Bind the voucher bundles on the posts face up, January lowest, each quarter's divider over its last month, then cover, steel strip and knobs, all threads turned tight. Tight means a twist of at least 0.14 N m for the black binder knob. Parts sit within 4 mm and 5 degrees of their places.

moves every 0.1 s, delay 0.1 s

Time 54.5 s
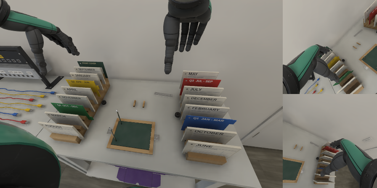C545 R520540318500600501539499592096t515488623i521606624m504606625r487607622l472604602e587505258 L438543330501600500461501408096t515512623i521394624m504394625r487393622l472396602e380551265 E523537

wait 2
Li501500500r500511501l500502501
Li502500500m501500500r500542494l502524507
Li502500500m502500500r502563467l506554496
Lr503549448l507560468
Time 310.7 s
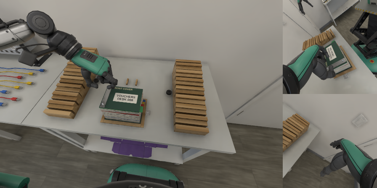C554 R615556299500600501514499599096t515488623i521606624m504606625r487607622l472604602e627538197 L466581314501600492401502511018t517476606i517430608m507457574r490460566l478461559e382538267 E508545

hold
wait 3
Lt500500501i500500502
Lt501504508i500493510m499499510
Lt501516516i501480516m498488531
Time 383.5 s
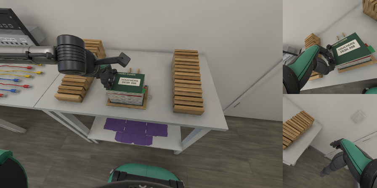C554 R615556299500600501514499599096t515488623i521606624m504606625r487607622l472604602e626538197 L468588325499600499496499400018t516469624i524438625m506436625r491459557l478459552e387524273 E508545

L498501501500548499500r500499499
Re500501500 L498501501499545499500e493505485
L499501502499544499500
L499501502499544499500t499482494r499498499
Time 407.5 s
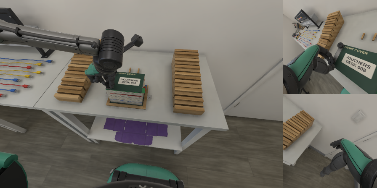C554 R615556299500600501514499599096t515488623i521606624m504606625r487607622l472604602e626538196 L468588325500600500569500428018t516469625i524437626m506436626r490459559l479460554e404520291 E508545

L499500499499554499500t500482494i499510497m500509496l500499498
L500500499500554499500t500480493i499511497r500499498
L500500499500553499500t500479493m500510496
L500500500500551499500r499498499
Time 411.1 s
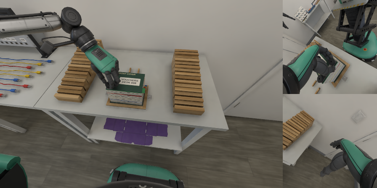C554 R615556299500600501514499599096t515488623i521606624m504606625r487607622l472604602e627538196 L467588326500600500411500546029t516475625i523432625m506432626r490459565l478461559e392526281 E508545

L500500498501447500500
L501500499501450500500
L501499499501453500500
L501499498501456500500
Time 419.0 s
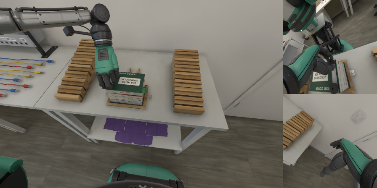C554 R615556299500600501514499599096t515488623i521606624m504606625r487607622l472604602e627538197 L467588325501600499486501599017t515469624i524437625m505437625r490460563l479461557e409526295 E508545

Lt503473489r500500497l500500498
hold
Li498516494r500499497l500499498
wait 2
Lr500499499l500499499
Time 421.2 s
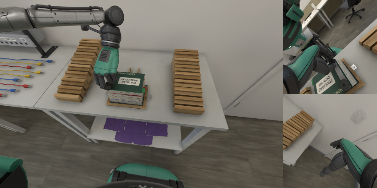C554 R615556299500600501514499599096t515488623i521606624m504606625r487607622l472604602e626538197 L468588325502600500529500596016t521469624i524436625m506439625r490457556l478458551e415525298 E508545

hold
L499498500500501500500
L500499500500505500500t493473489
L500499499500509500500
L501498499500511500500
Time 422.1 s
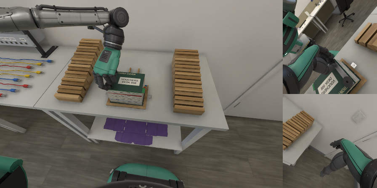C554 R615556299500600501514499599096t515488623i521606624m504606625r487607622l472604602e627538197 L468588325502600499545500590016t520469624i524436626m506439625r490457556l478458551e417525299 E508545

hold
Lt490473488
hold
hold
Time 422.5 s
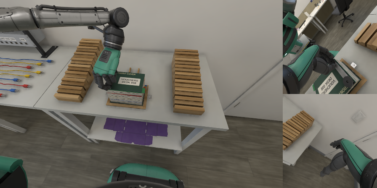C554 R615556299500600501514499599096t515488623i521606624m504606625r487607622l472604602e627538196 L468588325502600499545500589016t519469624i524436625m506439625r490457556l478458551e417525299 E508545

hold
hold
Lt496486496i499509498m500506498
Lt501500500i500501500m500501500
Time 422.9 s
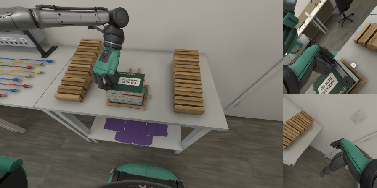C554 R615556299500600501514499599096t515488623i521606624m504606625r487607622l472604602e627538196 L468588325502600499545500589017t517469624i524436626m506439625r490457556l478458551e417525299 E508545

L500498499t500501500i500499500m500499500
Lt500501500i500499500m500498500
L500499500t499501499i500498499m500498499
Lt499502499i500498499m500497499
Lt498507500i499494500m500493500r500501502l500501503
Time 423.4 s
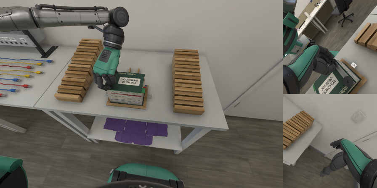C554 R615556299500600501514499599096t515488623i521606624m504606625r487607622l472604602e627538197 L468588325502600499545500589022t518472624i525434626m506436625r490457556l478458551e417525299 E508545

Lt498506500i499496500r500502506
Lt498504501r500500505l501502506
Lm500498500r500500503l500501503
Lr500500502l500500503
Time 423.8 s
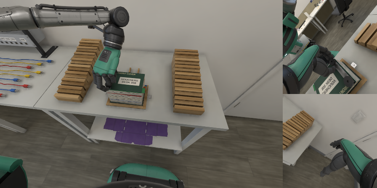C554 R615556299500600501514499599096t515488623i521606624m504606625r487607622l472604602e627538197 L468588325502600499545500589034t516478624i524429625m506430625r490459561l478460555e417525299 E508545

L500499500r500500502l500500502
Lr500500502
Lr500500502
L496492501500497500500t500502500i500497500m500497500l501500501
L490479503500493500500r500501501
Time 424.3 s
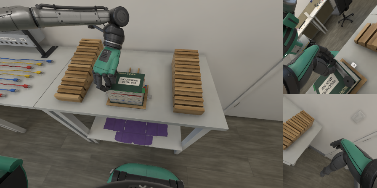C554 R615556299500600501514499599096t515488623i521606624m504606625r487607622l472604602e627538197 L468587325502600499545500589035t515478625i524429625m506428625r490459564l478460558e417524299 E508545

L482474506500489500500t500502500r500501501
L475480508500485500500l500501501e482493489
L471488509500482500500e480497488
L471491510500481500500e481499488
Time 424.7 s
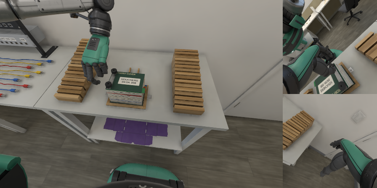C554 R615556299500600501514499599096t515488623i521606624m504606625r487607622l472604602e627538197 L460579328502600500528500596040t515480624i524426625m506426625r490460566l479461559e412522296 E508545

L471491509500481500500e483499489
L471490510500481501500
L471491509500481501500
L471491510501481500500
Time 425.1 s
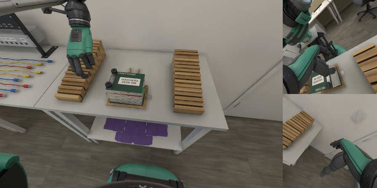C554 R615556299500600501514499599096t515488623i521606624m504606625r487607622l472604602e627538197 L448575332502600500501500600040t515480624i524426625m506426625r490460566l478461560e404522291 E508545

L470491510501481500500
L470491510500481500500
L471490509500481500500
L472490510500481500500e492498493
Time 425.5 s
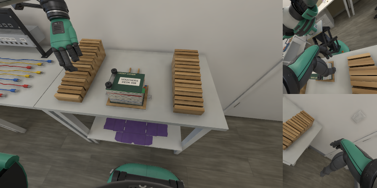C554 R615556299500600501514499599096t515488623i521606624m504606625r487607622l472604602e627538197 L435571336502600501473500596040t515480624i524426625m506426625r490460566l478461560e399523287 E508545

L471490510500481501500e493496492
L471490510500481501500
L477492507501486500500
L488497503501493500500
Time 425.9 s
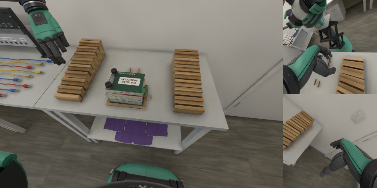C554 R615556299500600501514499599096t515488623i521606624m504606625r487607622l472604602e627538196 L423567340502600501448500585040t515480624i524426625m506426625r490460566l478461560e396522284 E508545

hold
hold
hold
hold
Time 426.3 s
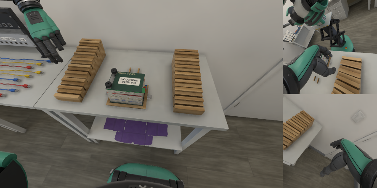C554 R615556299500600501514499599096t515488623i521606624m504606625r487607622l472604602e626538197 L421567340502600502445499584040t515480624i524426625m506426625r490460566l478461560e395522283 E508545

hold
L500501500
hold
hold
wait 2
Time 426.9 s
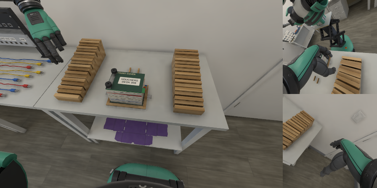C554 R615556299500600501514499599096t515488623i521606624m504606625r487607622l472604602e627538197 L422567340502600502445499584040t515480624i524426625m506426625r490460566l478461560e395522283 E508545

hold
hold
hold
hold
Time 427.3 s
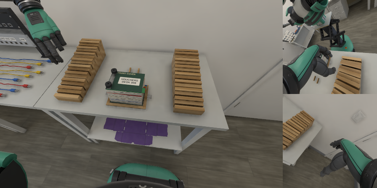C554 R615556299500600501514499599096t515488623i521606624m504606625r487607622l472604602e627538197 L422567340502600502445499584040t515480624i524426625m506426625r490460566l478461560e395522283 E508545

hold
hold
hold
hold
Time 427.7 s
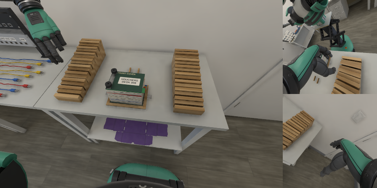C554 R615556299500600501514499599096t515488623i521606624m504606625r487607622l472604602e627538197 L422567340502600502445499584040t515480624i524426625m506426625r490460566l478461560e395522283 E508545

done
